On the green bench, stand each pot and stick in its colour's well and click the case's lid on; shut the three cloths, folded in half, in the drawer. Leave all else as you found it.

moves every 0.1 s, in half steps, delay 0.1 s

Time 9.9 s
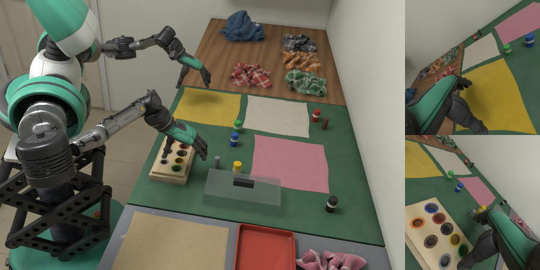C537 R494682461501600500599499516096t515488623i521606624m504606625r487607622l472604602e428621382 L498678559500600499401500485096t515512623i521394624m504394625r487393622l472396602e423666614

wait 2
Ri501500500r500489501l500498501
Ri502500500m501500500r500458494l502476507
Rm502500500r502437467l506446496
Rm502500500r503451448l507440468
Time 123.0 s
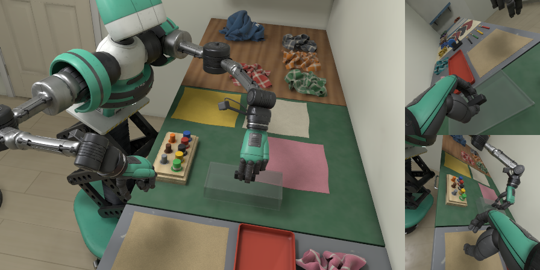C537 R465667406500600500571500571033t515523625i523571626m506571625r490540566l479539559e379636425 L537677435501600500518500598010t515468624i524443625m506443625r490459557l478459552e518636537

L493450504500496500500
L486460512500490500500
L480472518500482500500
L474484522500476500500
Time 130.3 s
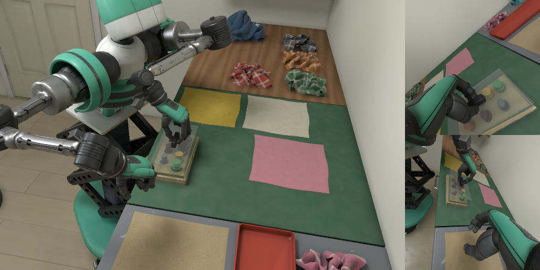C537 R465667406500600500571500571033t515523625i523571626m506571625r490540566l479539559e379636425 L486680476501600499402501520010t514468624i522443625m505443625r490457556l478458551e517617543

L500512500
L500514500
L500516500
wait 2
L500518500t505471488i499514494
L498520501
L498522501
L500524500503502501500
L500524500
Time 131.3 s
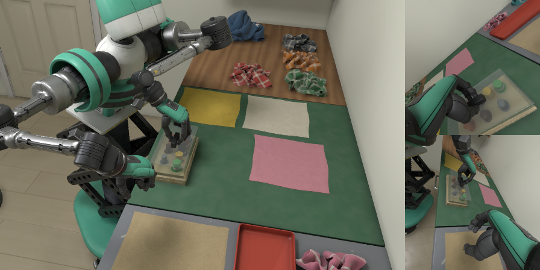C537 R465667407500600500571500571033t515523625i523571626m506571625r490540566l479539559e379636425 L486680476501600498402502520010t515468623i524443625m505443624r490457556l478458551e517617543

L500526500
L500528500
L500530500
hold
hold
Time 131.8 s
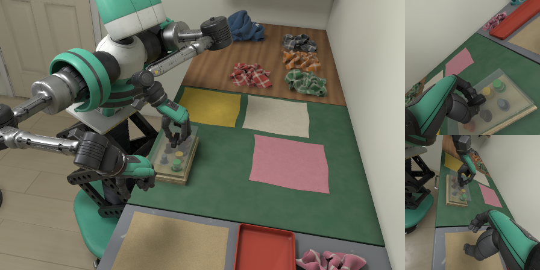C537 R464667407500600500571500571033t515523625i523571626m506571625r490540566l479539559e379636425 L486680476501600498402502520010t515468623i524444625m505444624r490457556l478458551e517617543

L500530500e504518495
Le506524494
L500532500e506532491
L500534500e506534491
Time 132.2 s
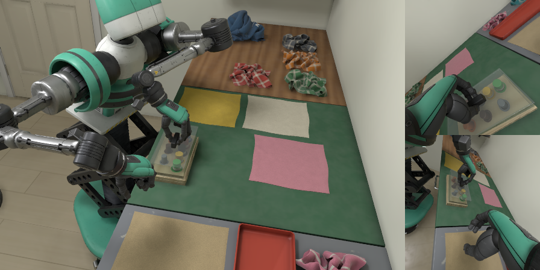C537 R464667407500600500571500571033t515523625i523571626m506571625r490540566l479539559e379637425 L486681476501600498402502520010t515468623i524444624m505444624r490457556l478458551e518620543

L500536500e503522493
Le501516494
hold
hold
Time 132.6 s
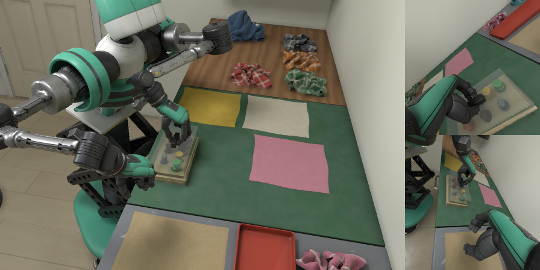C537 R464667407501600500571500571033t515523625i523571626m506571625r490540566l479539559e379636425 L486681476501600498402502520010t515469623i524444624m505444623r490457556l478458551e519622543

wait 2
L498530501
L498526501
L500520500
L500516500
L500512500
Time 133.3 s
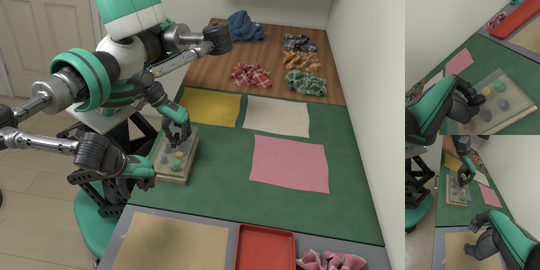C537 R465667407500600500571500571033t515523625i523571626m506571625r490540566l479539559e379636425 L486681476501600499402501520010t515469624i524444624m505444623r490457556l478458551e519621543

L497506499
L499502498
L500498500
L500494500
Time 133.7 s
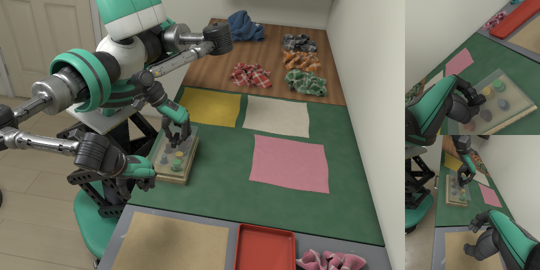C537 R465667406500600500571500571033t515523625i523571626m506571625r490540566l479539559e379636425 L486680476501600499402501521010t515469624i524444625m505444624r490457556l478458551e519621543

L500490500
hold
hold
L498494501
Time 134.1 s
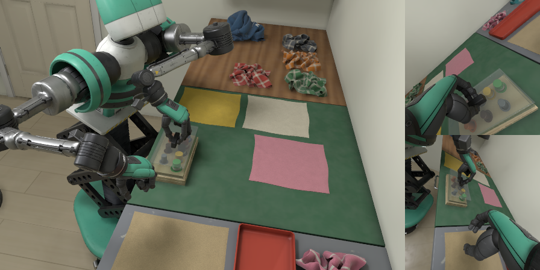C537 R465667406500600500571500571033t515523625i523571626m506571625r490540566l479539559e379636425 L486680475501600500402501521010t515469624i524443625m505443624r490457556l478458551e519621543

hold
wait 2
L500496500
L500500500
hold
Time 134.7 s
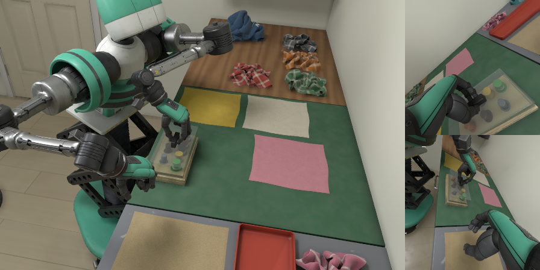C537 R465667406500600500571500571033t515523625i523571626m506571625r490540566l479539559e379636425 L486680475501600500402501521010t515469624i524443625m505443624r490457556l478458551e519621543

L499500503
L501500502
hold
hold
L501500502t501484496i498507498m500507497
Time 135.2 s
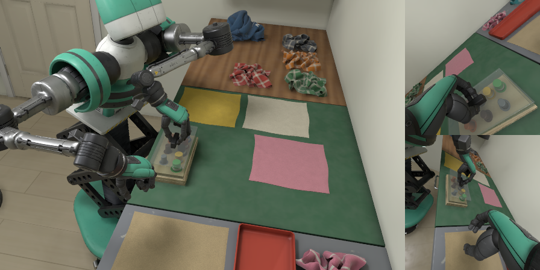C537 R465667406500600500571500571033t515523625i523571626m506571625r490540566l479539559e379636425 L486680475501600499402501521011t515470624i523443625m506444624r490457556l478458551e519621543

Lt500499500i500500501m500501500
Lt500501500i500499500m500499500
Lt500501499i500498499m500498499
Lt500501499i500498499m500498499
Lt500501499i500497500m500497500
Lt500507500i500490501m500490501r500502503l501502502
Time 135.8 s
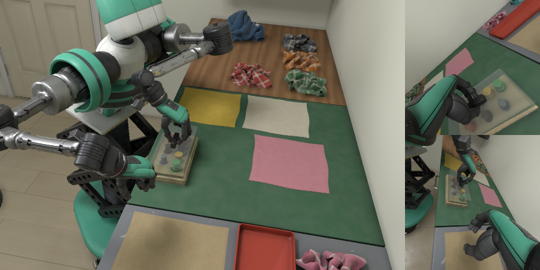C537 R465667406500600500571500571033t515523625i523571626m506571625r490540566l479539559e379636425 L486680476501600499402501521016t515472624i524442625m506442624r490457556l478458551e519621543

Li500490500m500490501r500503504l500501503
Lt500503501i500493500r500502506l501502506
Lt500499500i500497500m501497500l500501504
Lt500498500l500500502
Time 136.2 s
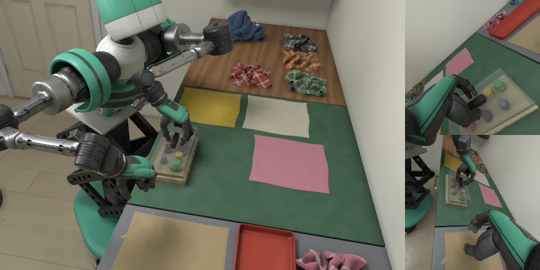C537 R465667406500600500571500571033t515523625i523571626m506571625r490540566l479539559e379636425 L486680476501600500402501521032t515478624i524432625m506432625r490460560l478460554e519621543

Lr500500502l500500502
Lr500500502
Lr500500502
Lr500500502l501500501
L500496500t500506500i500493500m500493500
L500492500t500512500i500488500m500488500
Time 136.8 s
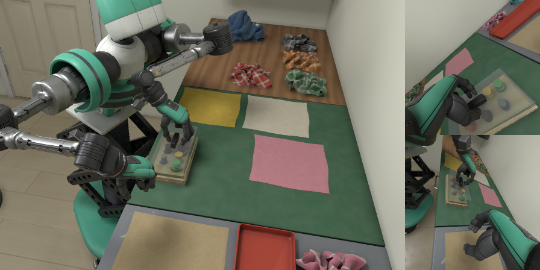C537 R465667406500600500571500571033t515523625i523571626m506571625r490540566l479539559e379636425 L486680476501600500402501521034t515478624i524429625m507429625r490460566l479460559e519621543

L500482500t500516500i500484500m500484500l500500501
L500472500t500517500i500483500m500483500e496476505
L504464502t500518500i500485500m500483500e493464512
L511458502500502500500t500517499i500484499m500483500
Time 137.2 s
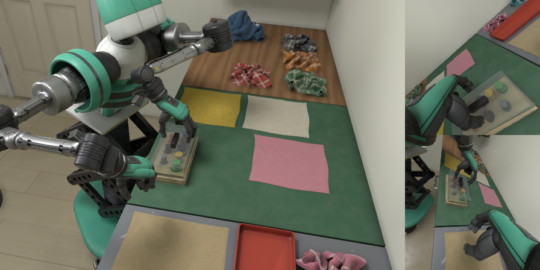C537 R465667406500600500571500571033t515523625i523571626m506571625r490540566l479539559e379636425 L486676475501600499402501521071t515496624i524410625m507410625r490460566l479460560e518619543

L518462502500510500500t500514498i500487499m500486500
L528478503500520500500
L537492505500526500500
L544500505500528500500t500501500
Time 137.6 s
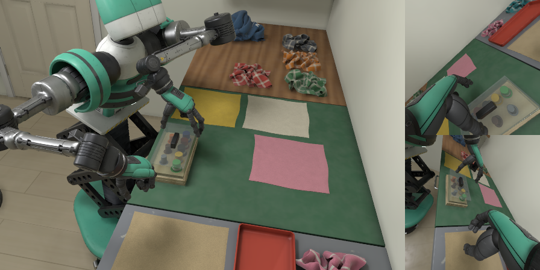C537 R465667406500600500571499571033t515523625i523571626m506571625r490540566l479539559e379636425 L492670476501600499405501532096t515512623i524394624m507394625r490460566l479460560e522615551

L547502505500530500500
L548504507500530500500
L548504507500530500500
L548504504500530500500
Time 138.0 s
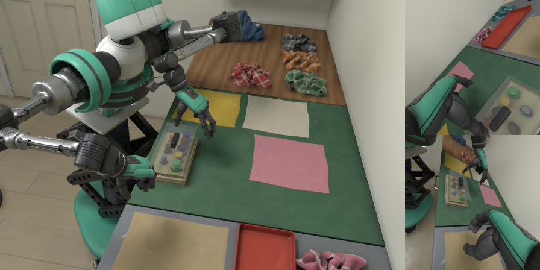C537 R465667406500600500571499571033t515523625i523571626m506571625r490540566l479539559e379636425 L502670477501600499415501552096t515512623i524394624m507393625r490460566l479460560e529618562

L548504504500530500500
L548504504500528500500e521512553
L547504505500528500500
L547502505500530500500
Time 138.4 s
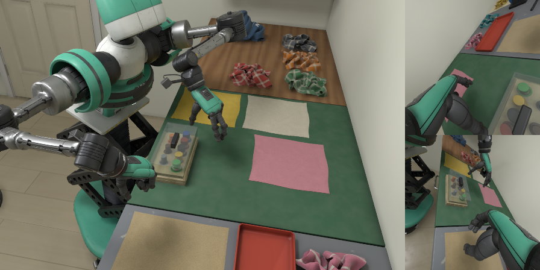C537 R465667406500600500571499571033t515523625i523571626m506571625r490540566l479539559e379636425 L510671478501600500426501567096t515512623i524394624m507393625r490460566l479460560e532620570

L548504507500530500500
L549504506500528500500
L548504504500528500500
L547504505500530500500
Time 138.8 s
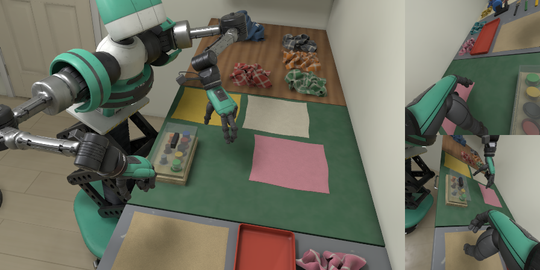C537 R465667406500600500571500571033t515523625i523571626m506571625r490540566l479539559e379636425 L520672479501600500442500581096t515512623i524394624m507393625r490460566l479460560e535625579

L547504505500530500500
L548504504500530500500
L548504504500530500500e503512527
L547504505500530500500
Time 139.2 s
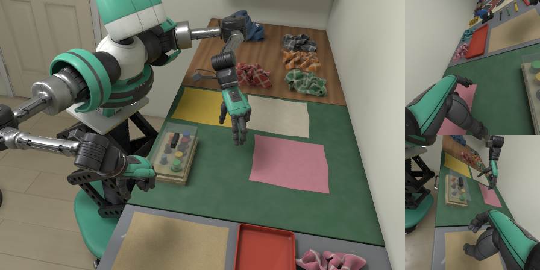C537 R465667406500600500571500571033t515523625i523571626m506571625r490540566l479539559e379636425 L530673480500600500461500592096t515512623i524394624m507393625r490460566l479460560e537629586

L547502505500530500500
L547502505500530500500
L547506505500530500500
L544510505500530500500
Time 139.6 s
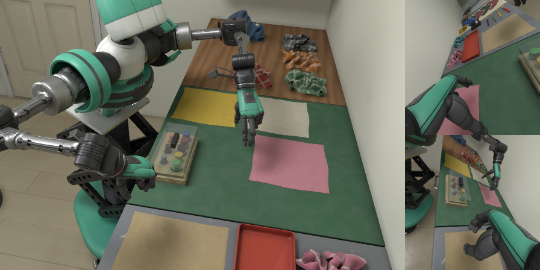C537 R465667406500600500571500571033t515523625i523571626m506571625r490540566l479539559e379637425 L540674481500600500481500598096t515512623i524394624m507393625r490460566l479460560e537632589

L541516504500528500500
L539522505500526500500
L535530506500522500500
L529542505500518500500
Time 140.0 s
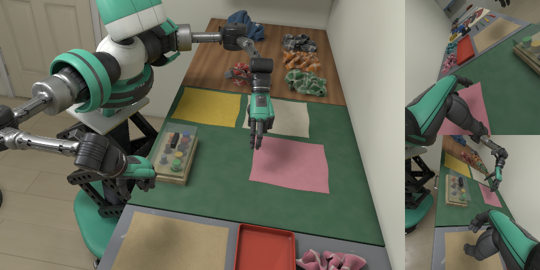C537 R465667406500600500571500571033t515523625i523571626m506571625r490540566l479539559e379637425 L550679482500600500503500600096t515512623i524394624m507393625r490460566l479460560e538638588

L527548504500516500500
L524550504499514498500e501522494
L521548503499512498500e499518496
L517544503500510500500
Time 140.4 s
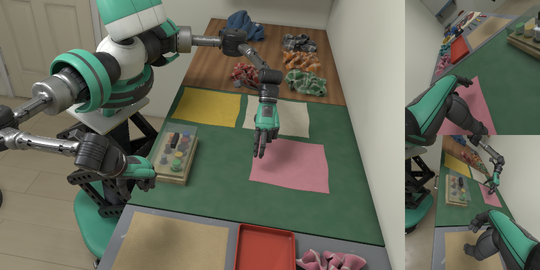C537 R465667406500600500571500571033t515523625i523571626m506571625r490540566l479539559e379637425 L554688482500600500512500599096t515512623i524394624m507393625r490460566l479460560e538643587

L514534503500508500500
L508524502500506500500
L504510502
L501504502
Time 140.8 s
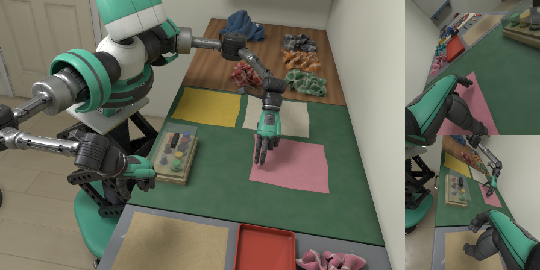C537 R465667406500600500571500571033t515523625i523571626m506571625r490540566l479539559e379637425 L557695483500600500518500598096t515512623i524394624m507393625r490460566l479460560e538646586

hold
L500498500
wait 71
L500502500
L500504500500502500500
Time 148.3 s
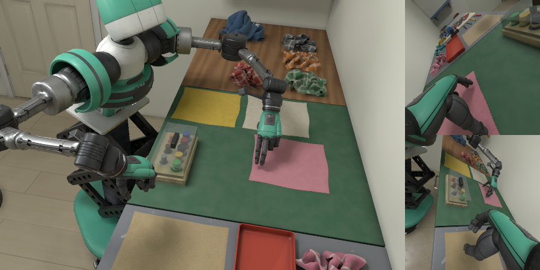C537 R465667406500600500571500571033t515523625i523571626m506571625r490540566l479539559e379636425 L557695483500600500517500598096t515512623i524394624m507393625r490460566l479460560e538647586

L498508501
L498510501
L498512501497500499500
L497510499
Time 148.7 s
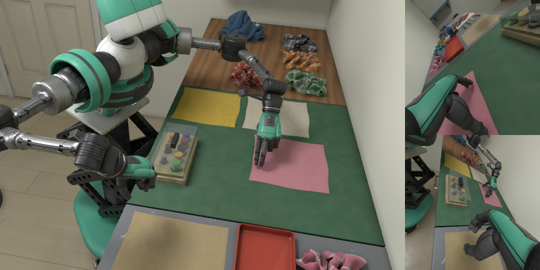C537 R465667406500600500571500571033t515523625i523571626m506571625r490540566l479539559e379636425 L557696483500600500518500598096t515512623i524394624m507393625r490460566l479460560e538647586

L498508501
L500506500
hold
hold
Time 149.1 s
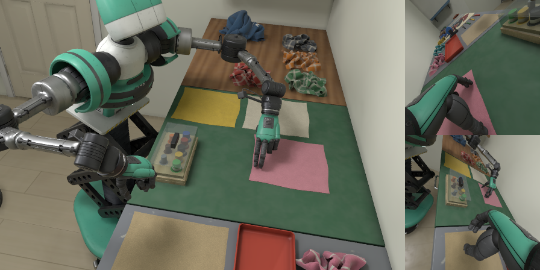C537 R465667406500600500571500571033t515523625i523571626m506571625r490540566l479539559e379636425 L557698483500600499518501598096t515512623i524394624m507393625r490460566l479460560e538648586

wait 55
L498502501
L498504501
L500504500
hold
